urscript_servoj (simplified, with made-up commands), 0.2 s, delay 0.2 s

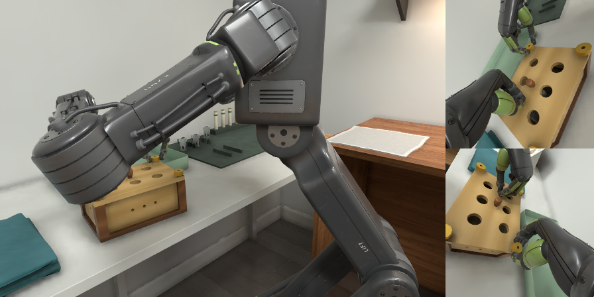R joints 47 39 -71 130 30 -78 50, 374 -56 881, 0 0 -100, 85 52 0, 18, tips 15 30 124, 24 64 125, 6 62 125, -10 43 56, -22 42 51. L joints 53 48 -66 110 78 -58 -21, 418 100 880, 0 -1 -100, -27 96 -1, 0, tips 13 -43 123, 18 -50 125, 4 -48 124, -10 -43 56, -22 -41 51. Torso joints 435. Base. Camera -26 768 1192, 22 -92 -31, -97 -22 -3
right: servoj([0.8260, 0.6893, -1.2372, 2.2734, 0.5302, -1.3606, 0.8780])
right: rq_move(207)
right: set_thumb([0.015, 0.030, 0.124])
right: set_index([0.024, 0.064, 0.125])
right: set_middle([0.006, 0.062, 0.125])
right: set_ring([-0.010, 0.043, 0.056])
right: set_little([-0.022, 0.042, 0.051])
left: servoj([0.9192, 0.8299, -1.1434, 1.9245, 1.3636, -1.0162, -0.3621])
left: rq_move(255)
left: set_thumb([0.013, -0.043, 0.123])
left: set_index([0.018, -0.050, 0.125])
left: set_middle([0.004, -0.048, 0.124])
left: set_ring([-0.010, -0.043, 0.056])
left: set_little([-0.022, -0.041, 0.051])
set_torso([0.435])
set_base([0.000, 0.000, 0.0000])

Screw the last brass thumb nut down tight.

right: servoj([1.0191, 0.7935, -1.3427, 2.1045, 1.1216, -0.9671, 0.0524])
right: rq_move(171)
right: set_thumb([0.014, 0.023, 0.124])
right: set_index([0.024, 0.069, 0.125])
right: set_middle([0.006, 0.071, 0.125])
right: set_ring([-0.010, 0.041, 0.060])
right: set_little([-0.022, 0.041, 0.054])
left: servoj([0.9127, 0.8277, -1.1497, 1.9177, 1.3566, -1.0133, -0.3662])
left: set_thumb([0.018, -0.068, 0.111])
left: set_index([0.019, -0.037, 0.119])
left: set_middle([0.005, -0.038, 0.118])
left: set_ring([-0.011, -0.043, 0.056])
set_base([0.000, 0.000, -0.0003])
